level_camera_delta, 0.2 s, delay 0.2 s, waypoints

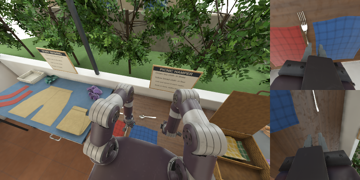R 256 792 293, 14 86 48, 23 -50 83, 24. L -48 865 309, 2 100 -6, 84 -5 -55, 24. Base. Head 15 48. Camera 962, 0 75 67, 100 0 0

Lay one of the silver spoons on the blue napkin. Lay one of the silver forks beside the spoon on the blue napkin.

R500500500501499500500 L471513519506471502500 B500501500
